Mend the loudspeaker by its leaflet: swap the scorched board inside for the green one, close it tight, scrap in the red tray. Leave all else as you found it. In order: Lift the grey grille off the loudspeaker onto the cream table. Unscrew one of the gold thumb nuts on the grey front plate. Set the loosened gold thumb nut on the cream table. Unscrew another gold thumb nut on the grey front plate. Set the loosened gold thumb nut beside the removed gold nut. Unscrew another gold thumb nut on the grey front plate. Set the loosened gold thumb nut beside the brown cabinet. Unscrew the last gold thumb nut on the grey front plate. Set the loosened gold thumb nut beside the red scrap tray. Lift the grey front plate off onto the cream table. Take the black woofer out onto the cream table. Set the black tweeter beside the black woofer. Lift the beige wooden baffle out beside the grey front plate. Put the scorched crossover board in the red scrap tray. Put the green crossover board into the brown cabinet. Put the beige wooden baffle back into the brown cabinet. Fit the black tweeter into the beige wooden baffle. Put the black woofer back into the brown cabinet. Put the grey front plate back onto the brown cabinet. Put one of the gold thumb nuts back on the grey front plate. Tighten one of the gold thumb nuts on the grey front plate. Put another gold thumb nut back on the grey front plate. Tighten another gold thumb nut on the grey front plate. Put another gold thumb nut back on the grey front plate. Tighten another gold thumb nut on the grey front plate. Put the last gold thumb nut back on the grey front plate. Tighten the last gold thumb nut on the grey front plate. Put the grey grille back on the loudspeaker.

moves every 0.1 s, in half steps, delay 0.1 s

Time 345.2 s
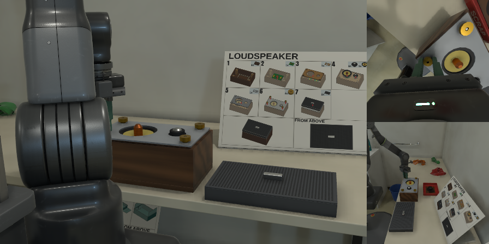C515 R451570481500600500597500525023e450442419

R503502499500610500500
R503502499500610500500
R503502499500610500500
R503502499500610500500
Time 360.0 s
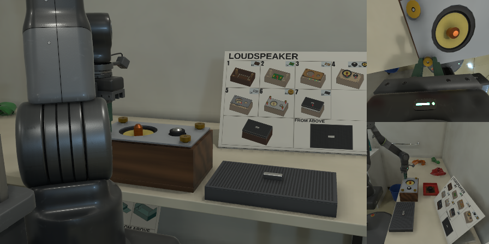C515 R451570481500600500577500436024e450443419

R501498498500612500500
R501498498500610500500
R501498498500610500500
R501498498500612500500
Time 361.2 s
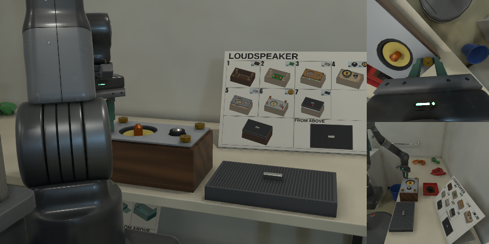C515 R451570481500600500413500451035e450442419

hold
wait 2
R501500498500454500500
R501500498500408500500
R501498498500390500500
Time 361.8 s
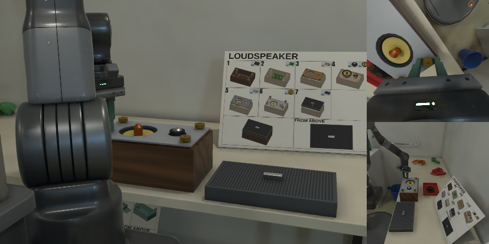C515 R451570481500600500433500426035e450442419

R503498499500390500500
R503498499500390500500
R501500498500390500500
R500500500500390500500
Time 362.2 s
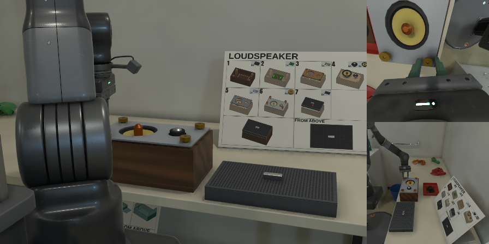C515 R451570481500600500508500400035e450442419

R500500500500390500500
R501498498500388500500
R501498498500388500500
R501500498500390500500
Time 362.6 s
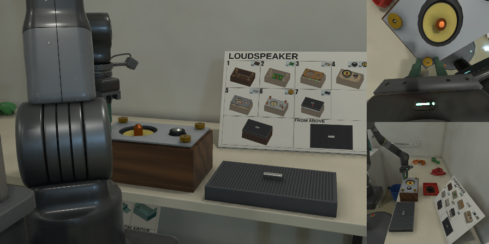C515 R451570481500600500579500439035e450442419

R501500498500390500500
R501500498500388500500
R501498498500388500500
R500498500500390500500
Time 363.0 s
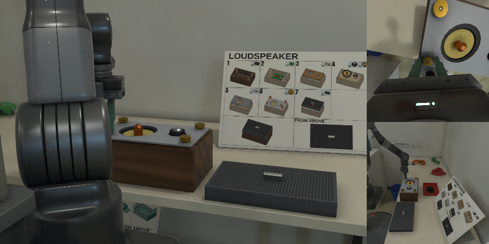C515 R451570481500600500596500526035e450442419

R500498500500390500500
R501500498501390498500
R503500499501390498500
R501500498500388500500
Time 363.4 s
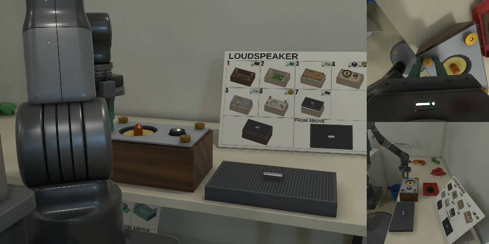C515 R451570481500600500547500588035e450443419

R501498498500388500500
R501498498500390500500
R501500498500390500500
R500500500500390500500
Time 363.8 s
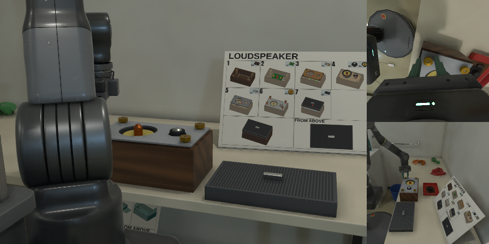C515 R451570481500600500467500594035e450443419

R500498500500388500500
R501498498500388500500
R501500498500390500500
R501500498500390500500
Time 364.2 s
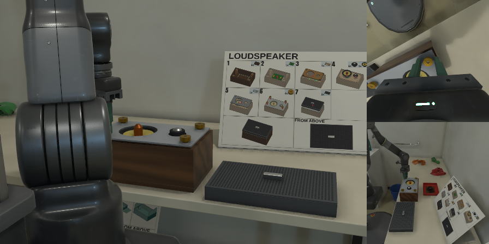C515 R451570481501600500408501540035e449443419

R501500498500396500500
R501498498499434502500
hold
hold
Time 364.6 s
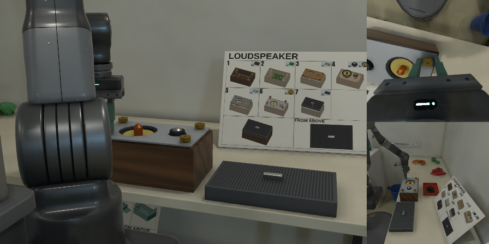C515 R451570481500600499400500501035e450443419

R503500499500500500466
hold
hold
hold
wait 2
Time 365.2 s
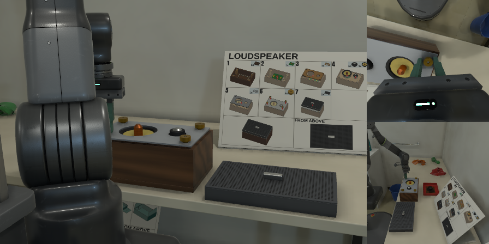C515 R451570481500600499400500501022e450443419

R501498498501508498500
R501498498501544498500
R501498498500584500500
R501498498500604500500
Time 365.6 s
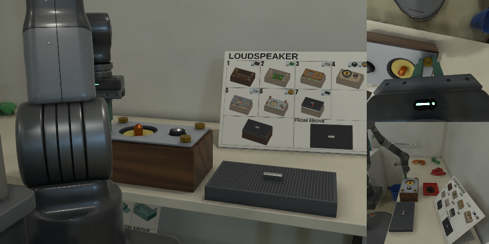C515 R451570481500600500403500523022e450443419

R501498498500606500500
R503498499500606500500
R503498499500608500500
R503498499500608500500
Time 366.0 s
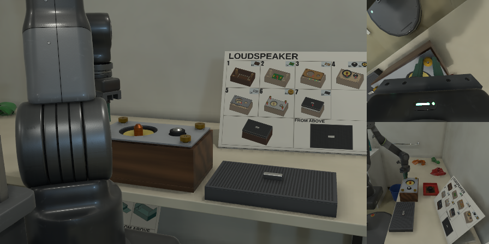C515 R451570481500600500457500590022e450443419

R503498499500608500500
R503498499500608500500
R503498499500608500500
R503498499500606500500
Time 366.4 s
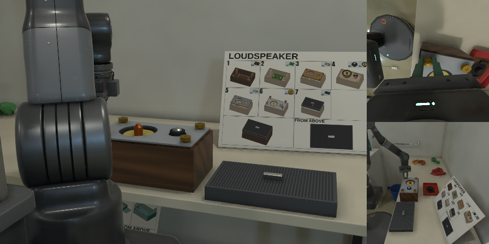C515 R451570481500600500525500597022e450443419

R501498496500606500500
R501498496500608500500
R501498496500608500500
R501498496498608499500
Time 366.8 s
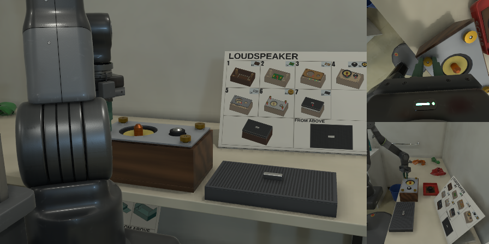C515 R451570481500600500591500541022e450442419

R501498496498608499500
R501498496500606500500
R501498496500606500500
R501498496500608500500
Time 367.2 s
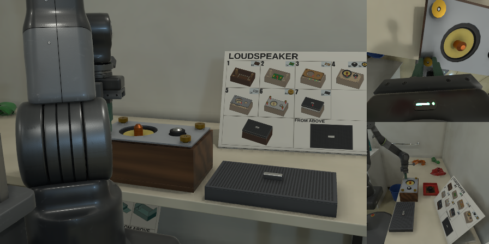C515 R451570481500600500596500473022e450443419

R501498496500608500500
R501498496500608500500
R499498497500608500500
R499498497500608500500
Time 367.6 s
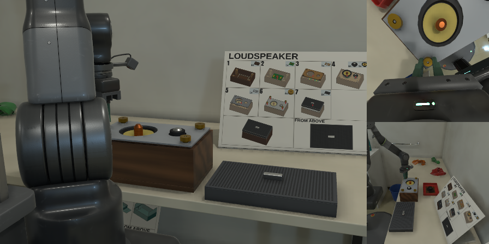C515 R451570481500600500539500408022e450443419

R499498497500600500514
R501498498500566500500
hold
hold
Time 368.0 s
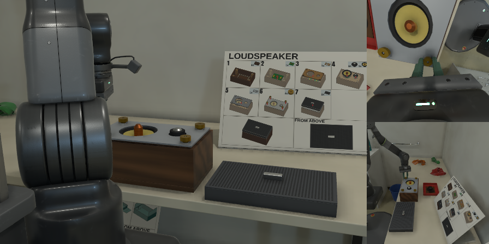C515 R451570481500600500493500400036e449443419

R501498498
hold
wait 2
R501476498500498500523
R508454496500494500500
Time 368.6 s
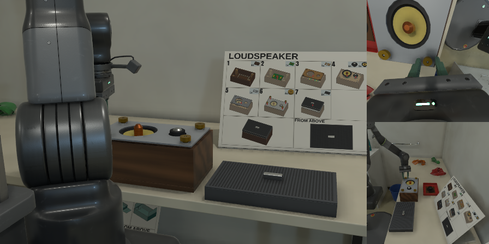C515 R451570481500600500492500400036e450442418

R536452489500482500500
R566466481500470500500
R588482474500464500500
R598496471500464500500
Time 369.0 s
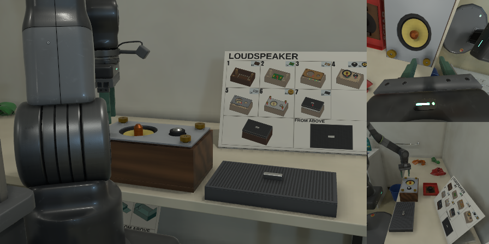C515 R463561478500600500512500401059e455440410

R599502472500464500500
R599502474500464500500
R601502473501462498500
R602504471499462497500
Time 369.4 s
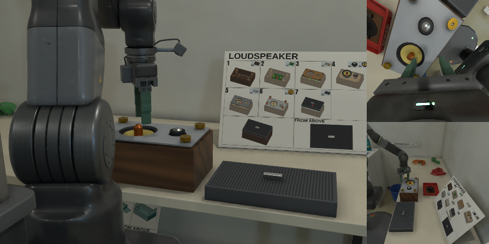C515 R484561472499600501538501408059e461439408

R600504470499462497500
R599504472498464499500
R601504473501464498500
R601504475501462498500
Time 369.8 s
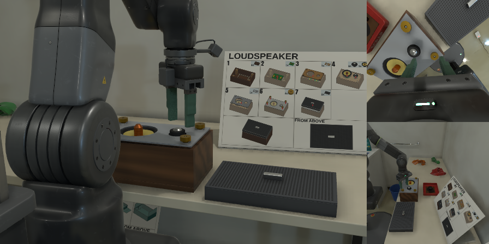C515 R505562466499600500562501421059e468440410

R599510472499462497500
R599516474499464497500
R597528473501464498500
R592536474500462500500
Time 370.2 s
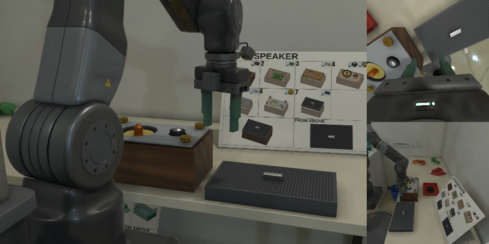C515 R524564461500600500579501438059e478443415

R590540475498464499500
R584536479499466497500
R566530483501474498500
R545520487501482498500
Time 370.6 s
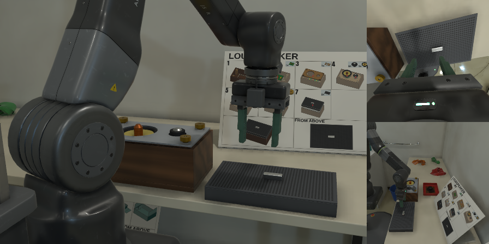C515 R544573456499600500593501462059e490448420

R524510492501490498500
hold
hold
hold
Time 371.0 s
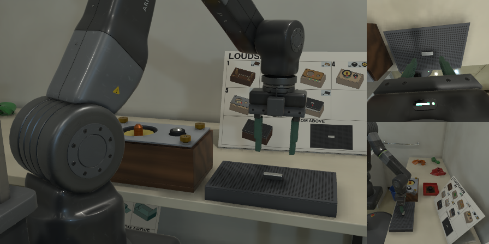C515 R547575455499600500594501466059e493449421

hold
hold
R496498501
hold
R496500501
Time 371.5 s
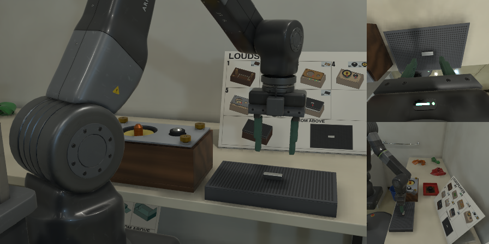C515 R547574455500600500594500466059e492449421

hold
hold
R499520497
R497542497
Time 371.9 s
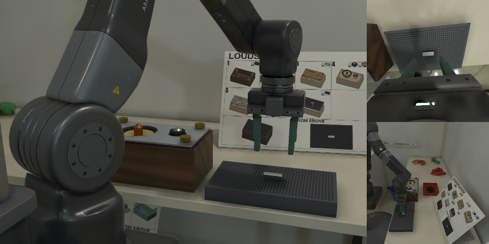C515 R546576455500600500594500466059e493449422

R497556497
R498556499
R498546499
R498530499
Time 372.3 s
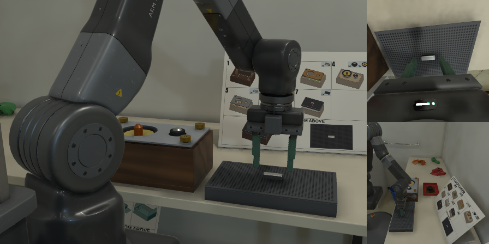C515 R546588455499600500594501466059e499454428

R499512497
hold
hold
R498498499500500500460
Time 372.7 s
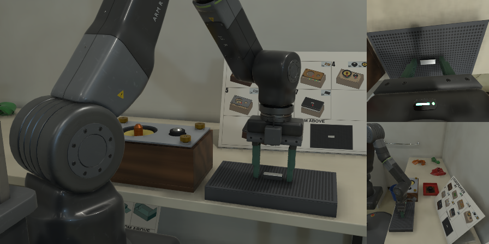C515 R546589455500600500594501466059e500455429

R498500499498500499460
R498500499500500500460
hold
hold
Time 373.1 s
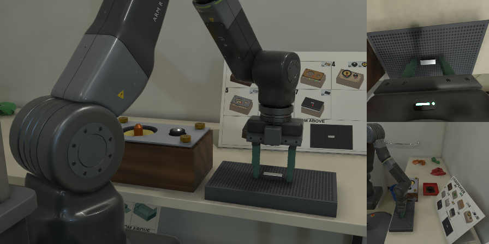C515 R546590455499600500594501466039e500455429

R498498499501500498460
R498498499501500498490
R498498499498500499490
R498498499498500499490
hold
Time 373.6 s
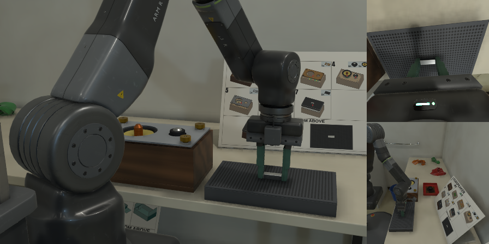C515 R546590455499600500594500466039e500455429

hold
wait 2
R498476499
R498450499
R496422501502500501500
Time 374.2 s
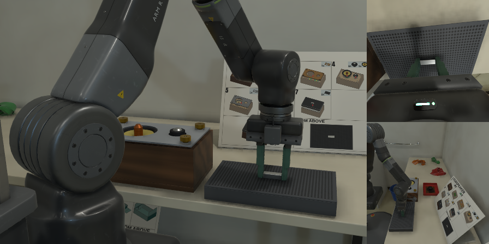C515 R546585455500600500594500466039e497453426

R494404500
R493394502
R488394504499500502500
R471404515
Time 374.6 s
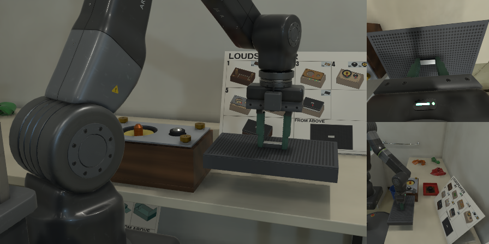C515 R545563456499600500594501466039e487445416

R453422525501500503500
R431454539
R415482548501500503500
R406496553
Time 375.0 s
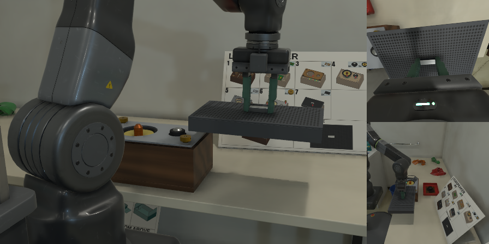C515 R534553462498600501594502466039e476441411

R404498555501500503500
R404498555
R404498553501502503500
R406500553
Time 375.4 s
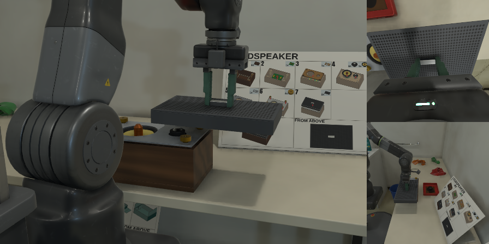C515 R511552475497600501594503466039e469441412

R406502553501500504500
R409506552
R415508548503500503500
R433510538
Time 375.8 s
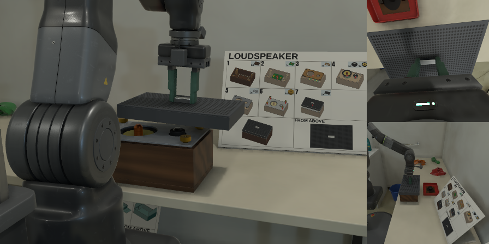C515 R494553485496600501594504465039e464441416

R455510524
R479506511
hold
hold
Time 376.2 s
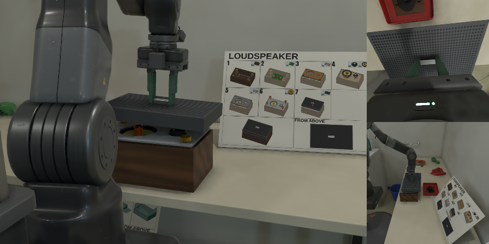C515 R486555490495600502594505465039e463442418

hold
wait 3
R503500499
hold
R501498498
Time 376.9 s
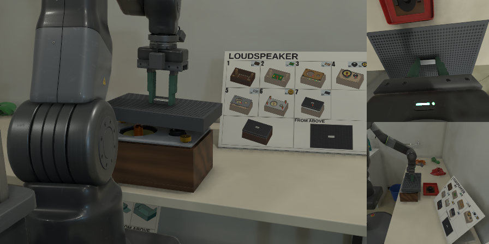C515 R486555490495600502594506465039e463442418

hold
hold
R488502485
R475504474
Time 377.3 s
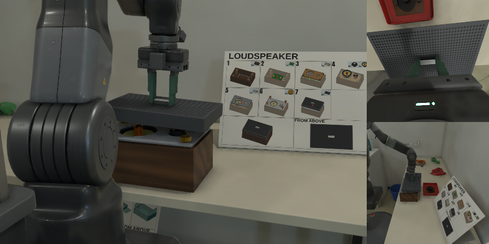C515 R485556489495600502594506465039e463442418

R474506472
R482506481
R490506488499498502500
R495508492
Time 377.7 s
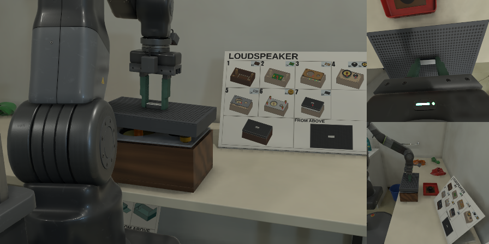C515 R481557485495600502594506466039e461441415

R498516495
R499522497
R500524500
R500524500
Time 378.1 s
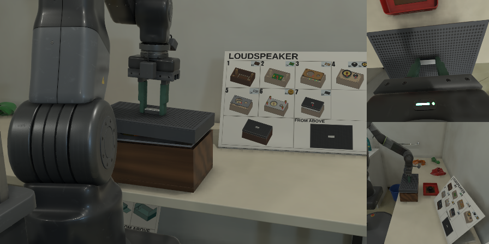C515 R481561484494600502594506466039e461442418

R501522498
R499520497
R496516499
hold
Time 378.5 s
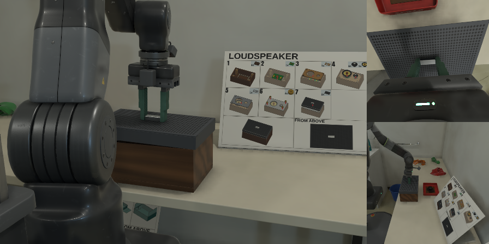C515 R481564484496600501594504466039e461442420

hold
R499494497
R499474497
R498458499
R499458497
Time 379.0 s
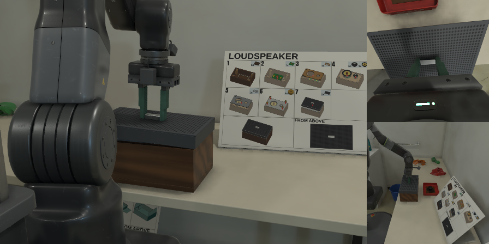C515 R481561484494600502594506466039e461441416

R501472498
hold
R500498500
hold
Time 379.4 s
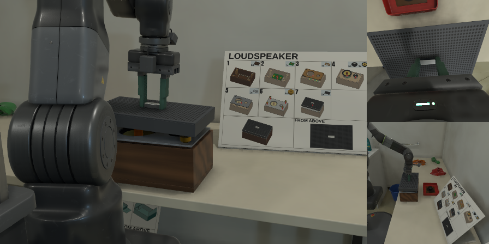C515 R481556484494600502594506466039e461441414

hold
hold
R499514497
R499530497
R501534498
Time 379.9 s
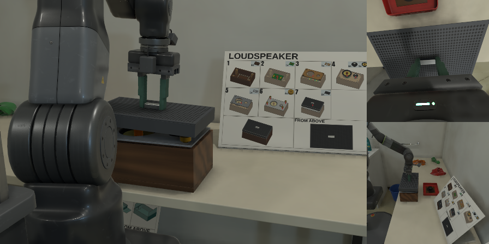C515 R481559484494600502594506466039e461441416

R501526498
R501524498
R501522498
R498516499
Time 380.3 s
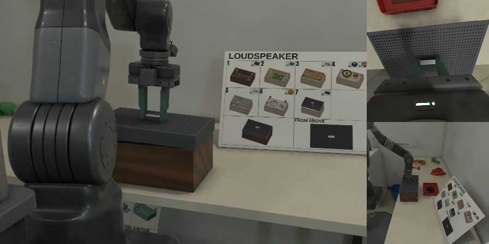C515 R481564484496600501594504466039e461442420

hold
hold
R498494499
R498474499
R498458499501502503500
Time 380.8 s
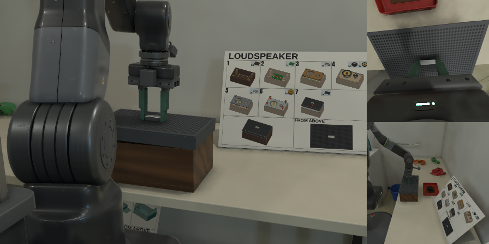C515 R481562484494600502594506466039e461442418

R499458497
R501474498
R500488500
hold
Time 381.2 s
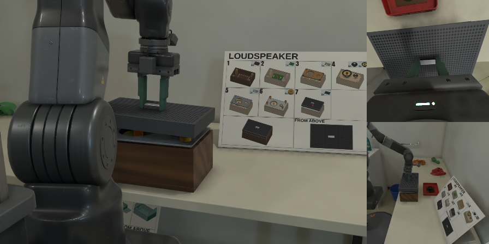C515 R481556484494600502594506465039e461441414

hold
R499506497
R498512499
R498518499
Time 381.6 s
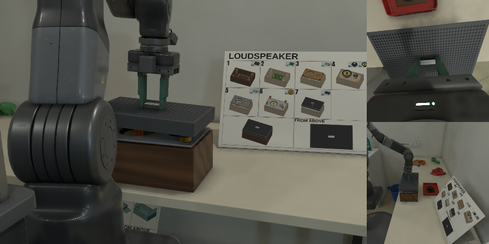C515 R481557484494600502594506465039e461441415

R500522500
R501524498
R501524498
R501524498
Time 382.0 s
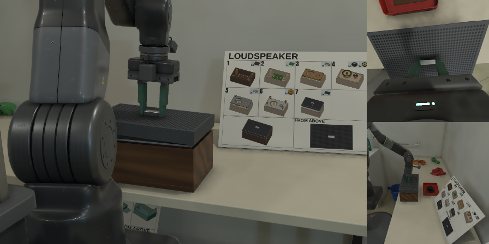C515 R481563484494600502594506465039e461442419

R501522498
R498516499
R498516499
hold
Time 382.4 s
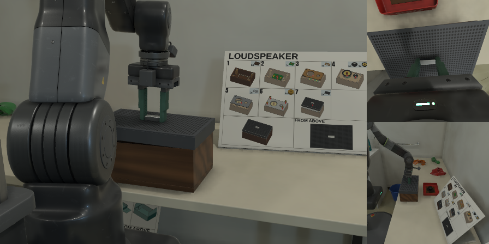C515 R481564484495600501594505465039e461442420

hold
R498494499
R498474499
R498458499
R499458497
R501474498
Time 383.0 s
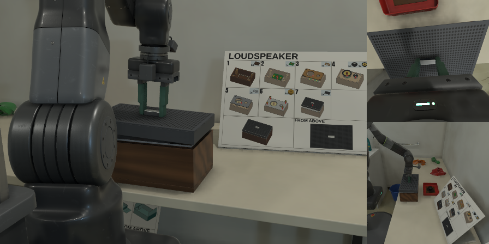C515 R481559484494600502594506465039e461441415

hold
R501498498
hold
hold
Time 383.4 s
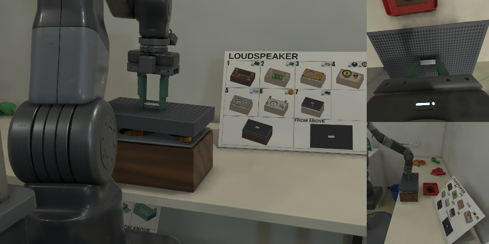C515 R481556484494600502594506465039e461441414

R499504497
R499510497
R499518497
R498524499
R500524500
